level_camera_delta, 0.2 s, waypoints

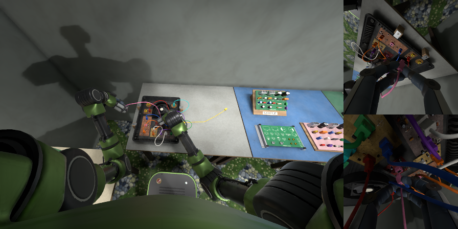R -82 731 403, -58 78 20, -54 -19 -82, 0, tips 0 -12 147, 12 9 143, -12 -4 137. L -278 606 419, 49 86 12, -48 16 87, 0, tips 0 10 146, 12 -11 145, -12 2 138. Base. Camera 802, 0 85 52, 100 0 0

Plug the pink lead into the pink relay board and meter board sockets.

R501500500t500519491i500476486m500498499 L501500500500500500500t500480490i500525486m500504498 B500500500
